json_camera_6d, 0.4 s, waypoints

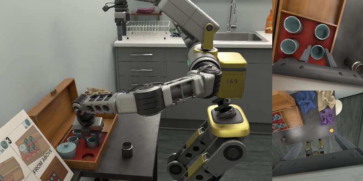R -70 -278 1390, 3 92 38, 13 -38 91, 110. L -182 210 1148, 7 76 64, 99 2 -13, 43. Base. Camera 1452, -3 -92 -38
{"right": {"position": [-0.070, -0.278, 1.390], "rotation": [-0.991, -0.028, 0.133, 0.133, -0.381, 0.915], "gripper": 0.110}, "left": {"position": [-0.182, 0.210, 1.148], "rotation": [0.117, -0.646, 0.754, 0.991, 0.025, -0.133], "gripper": 0.043}, "base": [0.000, 0.000, 0.000]}

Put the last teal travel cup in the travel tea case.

{"right": {"position": [-0.070, -0.278, 1.390], "rotation": [-0.991, -0.028, 0.133, 0.133, -0.381, 0.915], "gripper": 0.110}, "left": {"position": [-0.182, 0.212, 1.149], "rotation": [0.117, -0.646, 0.754, 0.991, 0.025, -0.132], "gripper": 0.053}, "base": [0.000, 0.000, 0.000]}
